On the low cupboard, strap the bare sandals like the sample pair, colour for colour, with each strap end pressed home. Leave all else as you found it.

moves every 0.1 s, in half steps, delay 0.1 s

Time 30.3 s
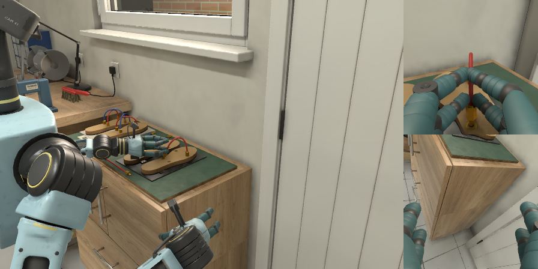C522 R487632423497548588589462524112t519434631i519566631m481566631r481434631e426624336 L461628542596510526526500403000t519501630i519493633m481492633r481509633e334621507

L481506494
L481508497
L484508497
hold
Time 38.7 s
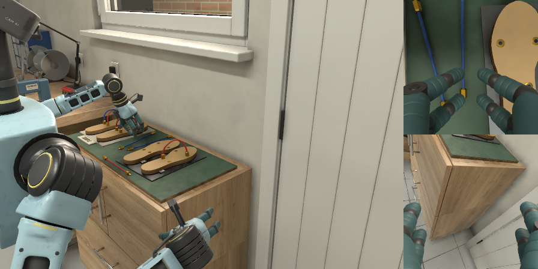C522 R487632423497548588589462524112t519434631i519566631m481566631r481434631e426624336 L428627577527594519565497424014t519515631i519485631m481485631r481515632e348595530

hold
hold
hold
hold
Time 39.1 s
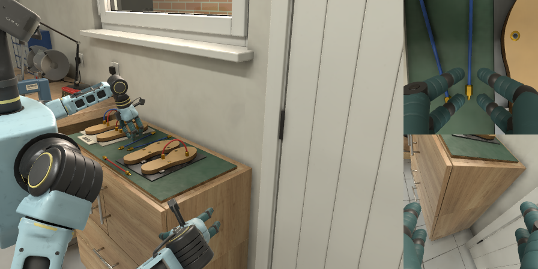C522 R487632423497548588589462524112t519434631i519566631m481566631r481434631e426624336 L426630578518597516567500426014t519515631i519485631m481485631r481515632e353595531

hold
hold
hold
L500500497
hold
L501500499
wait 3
L505518507491500510500
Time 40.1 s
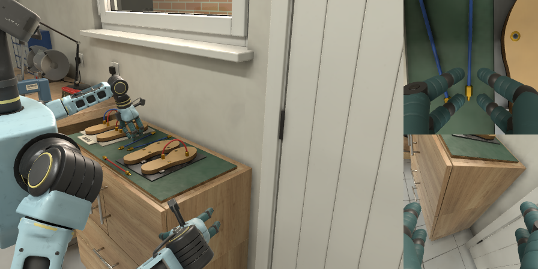C522 R487632423497548588589462524112t519434631i519566631m481566631r481434631e426624336 L427631578518597517567500426014t519515631i519485631m481485631r481515632e353595531

L511538512480500522500
L514554515475502528500
L513556512475502528500
L507548507483502519500
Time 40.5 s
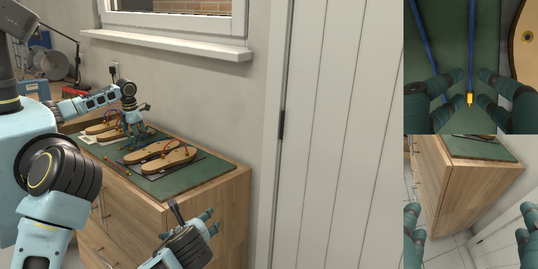C522 R487632423497548588589462524112t519434631i519566631m481566631r481434631e426624336 L428637580507600506567499426014t519515631i519485631m481485631r481515632e363595531

L504536501
L499520499
hold
hold
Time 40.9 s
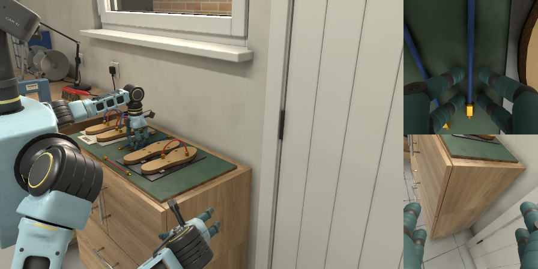C522 R487632423497548588589462524112t519434631i519566631m481566631r481434631e426624336 L429643581501600500567499425014t519515631i519485631m481485631r481515632e372594530

Lt500495500i500505500m500504500r500494499
hold
Lt500495500i500505500m500505500r500494500
Lt500495500i500505500m500505500r500495500
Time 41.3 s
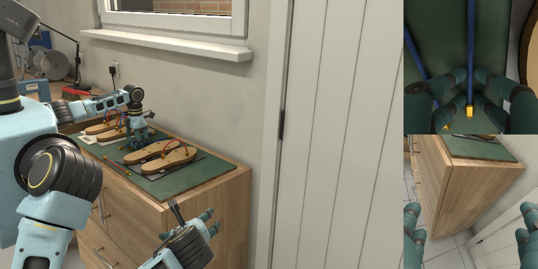C522 R487632423497548588589462524112t519434631i519566631m481566631r481434631e426624336 L429643581501600500567499425006t519511631i519489631m481488631r481511631e372594530

Lt500495500i500505500m500505500r500495500
Lt500494500i500505500m500505500r500495500
L501502499t500493499i500507499m500506499r500494499
Lt500492499i500508499m500507499r500493499
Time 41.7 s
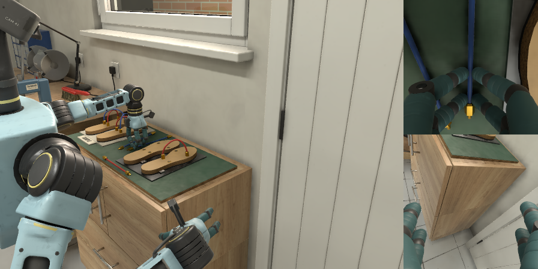C522 R487632423497548588589462524112t519434631i519566631m481566631r481434631e426624336 L429643581501600500567500425002t519508633i519490632m481489632r481509632e372594530

Lt500497499i500503499m500508499r500492499
Lt500489495i500515493m500514494r500487494
Lt500474484i500537476m500536477r500465476
Lt500462471i500549454m500549454r500452453
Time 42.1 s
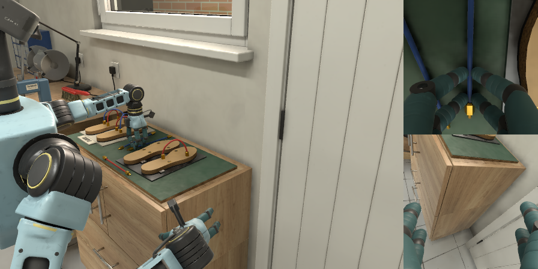C522 R487632423497548588589462524112t519434631i519566631m481566631r481434631e426624336 L429643581500600500567500426002t519508633i519490633m481490633r481508633e372594530

Lt500459465i500552444m500551445r500450444
hold
Li500552445
Lt500459466
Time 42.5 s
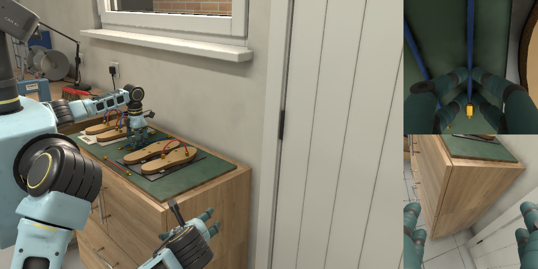C522 R487632423497548588589462524112t519434631i519566631m481566631r481434631e426624336 L429643581500600500567500426001t519507633i519490633m481490633r481508633e372594530

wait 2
L501484499
L504462496502502494500
L511436491506506484500
L517422483511510472500
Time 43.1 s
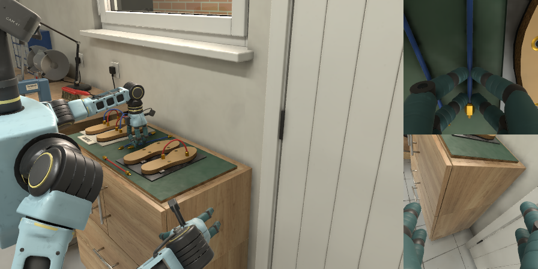C522 R488633423497548588589462524112t519434631i519566631m481566631r481434631e426624336 L430640581502600500566499425001t519507633i519490633m481490633r481508633e372594530

L526422477513514464500e441500506
L533430475516516458500
L535442475516516458500
L539452474517516456500
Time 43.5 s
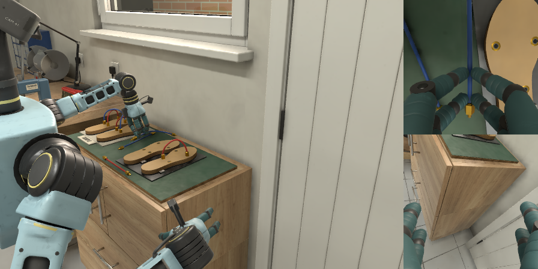C522 R487632423497548588589462524112t519434631i519566631m481566631r481434631e426624335 L434627578522597508559493420001t519507633i519490633m481490633r481508633e363594531

L539458474516518455500
L538464472516518455500
L538468472516518455500
L538474472517516456500
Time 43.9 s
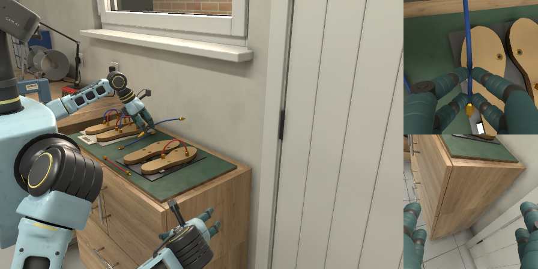C522 R487632423497548588589462524112t519434631i519566631m481566631r481434631e426624336 L442621574547587514548488413001t519507633i519490633m481490633r481508633e354596530

L541476472517516456500
L539480474517516456500
L539484474516516455500
L538488472516516455500
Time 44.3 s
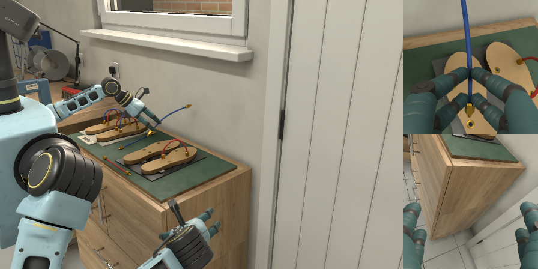C522 R487632423497548588589462524112t519434631i519566631m481566631r481434631e426624336 L449617570568571516537486408001t519507633i519490633m481490633r481508633e348600528

L538490472517516454500
L538492472519518455500
L538496475517518456500
L538502475517518456500
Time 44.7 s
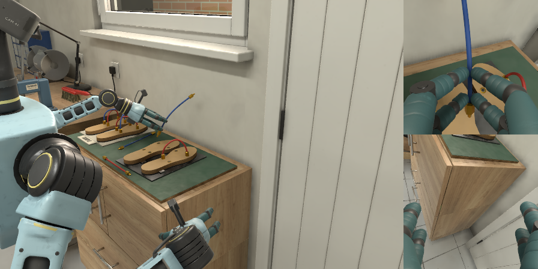C522 R487632423497548588589462524112t519434631i519566631m481566631r481434631e426624335 L457615565586550515524488404001t519507633i519490633m481490633r481508633e344606524

L535506475517516456500
L534512477517514456500
L533518478517514456500
L530528481517514456500
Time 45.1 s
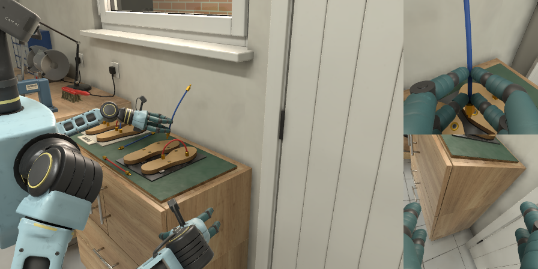C522 R487632423497548588589462524112t519434631i519566631m481566631r481434631e426624336 L463615561596526509511493401001t519507633i519490633m481490633r481508633e345614519

L525540484515512462500
L519546488511510472500
L511536491
L505518494504502493500
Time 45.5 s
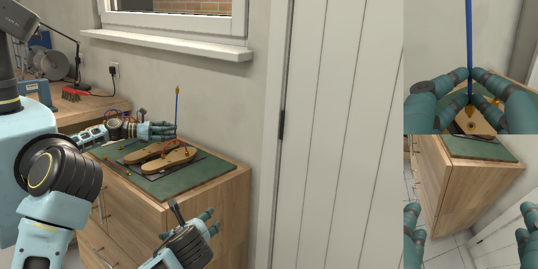C522 R487632423497548588589462524112t519434631i519566631m481566631r481434631e426624335 L468622559600505503503499400001t519507633i519490633m481490633r481508633e353625510

hold
hold
hold
hold
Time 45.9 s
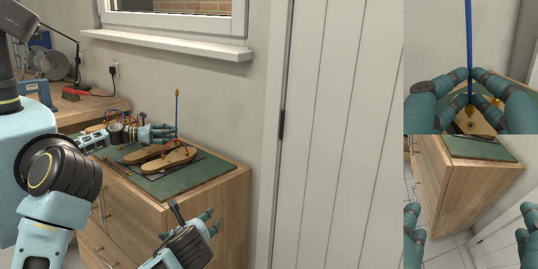C522 R487632423497548588589462524112t519434631i519566631m481566631r481434631e426624336 L468623558600503503503500400001t519507633i519490633m481490633r481508633e355627507

hold
hold
hold
L497506497500500497500
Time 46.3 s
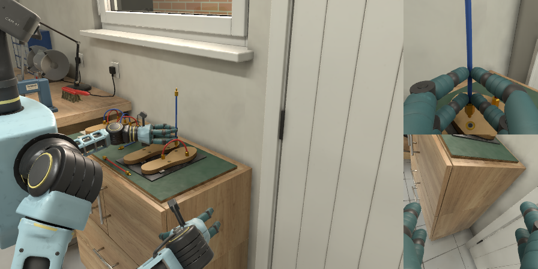C522 R487632423497548588589462524112t519434631i519566631m481566631r481434631e426624336 L468623558600503503503500400001t519507633i519490633m481490633r481508633e355627507

L494514498
L494518498501500496500
L496518496
L497516497500500497500
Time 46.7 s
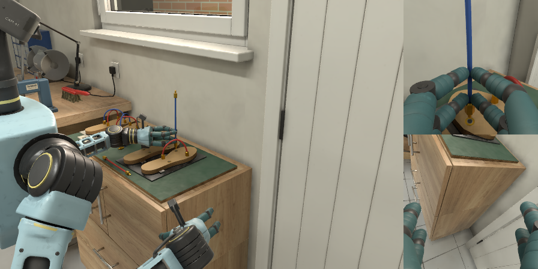C522 R487632423497548588589462524112t519434631i519566631m481566631r481434631e426624336 L467625558600502503503500400001t519507633i519490633m481490633r481508633e355628506

L499514499
L499516499
L499518499
L499514499t500461468i500551449m500550449r500451448
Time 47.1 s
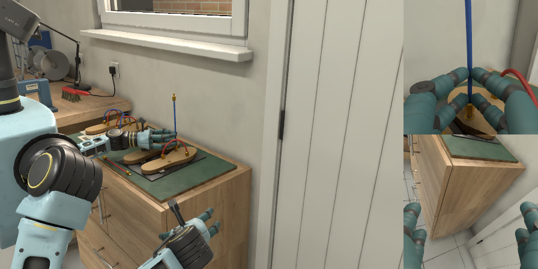C522 R487632423497548588589462524112t519434631i519566631m481566631r481434631e426624336 L467628558600501503503499400001t519507633i519490633m481490633r481508633e356629504

Li500551448
Lt500459466i500552445m500551446r500450445
hold
hold
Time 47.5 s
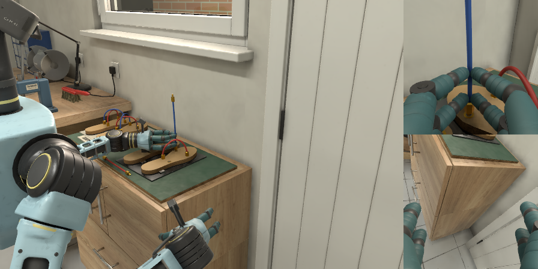C522 R487632423497548588589462524112t519434631i519566631m481566631r481434631e426624336 L467629558600500503503500400001t519507633i519490633m481490633r481508633e357629504

L500508500
hold
L500514503
L502524504
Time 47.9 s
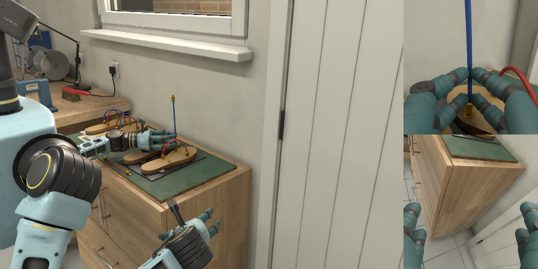C522 R487632423497548588589462524112t519434631i519566631m481566631r481434631e426624336 L467629558600500503503500400001t519507633i519490633m481490633r481507633e357629504

L502528507
L502532504
L502532504
hold
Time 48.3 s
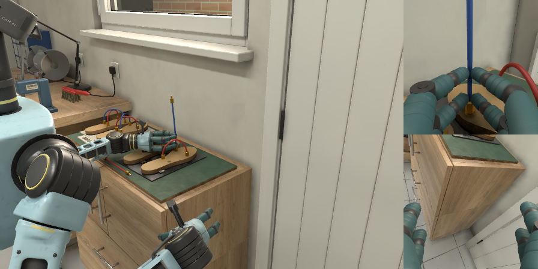C522 R487632423497547588589462524112t519434631i519566631m481566631r481434631e426624336 L467630558600499503503500400001t519507633i519490633m481490633r481508633e359630503

hold
hold
hold
L500510503
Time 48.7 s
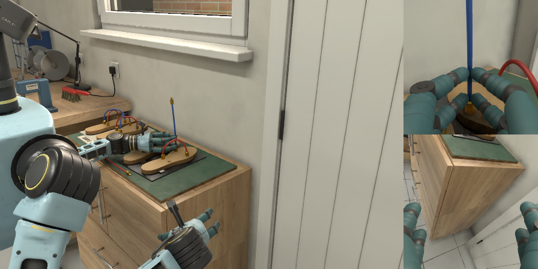C522 R487632422497547588589462524112t519434631i519566631m481566631r481434631e426624336 L467631558600499503503500400001t519507633i519490633m481490633r481508633e359630503

L499498501
L500492500
L500490500
hold
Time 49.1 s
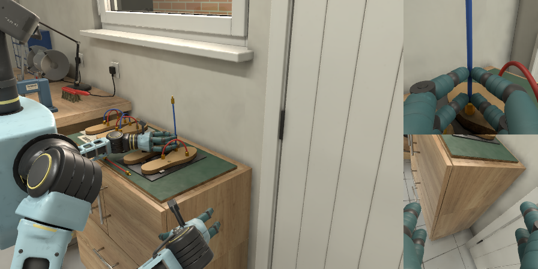C522 R487633423497548588589462524112t519434631i519566631m481566631r481434631e426624336 L468630558600501503503499400001t519507633i519490633m481490633r481508633e358630503

L497494500
Lt500462470i500550452m500549452r500452451
Lt500459466i500551445m500551446r500450445
hold
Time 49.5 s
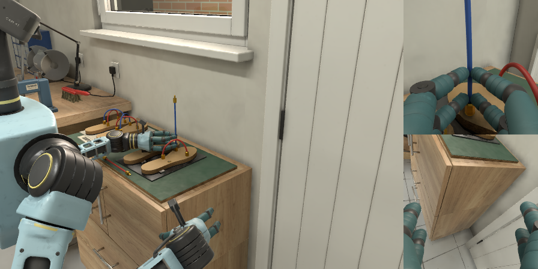C522 R487632423497548588589462524112t519434631i519566631m481566631r481434631e426624336 L467630558600501503503499400001t519507633i519490633m481490633r481508633e357629504

hold
hold
L499496499
hold
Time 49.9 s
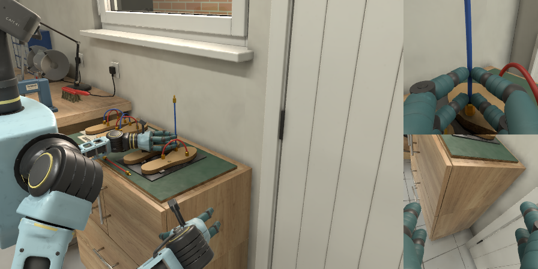C522 R487632423497548588589462524112t519434631i519566631m481566631r481434631e426624335 L467630558600501503503499400001t519507633i519490633m481490633r481508633e357629504

hold
hold
Lt500464471i500548454m500548454r500453453
Lt500481487i500530479m500530479r500471479
Lt500502497i500503496m500503496r500499496
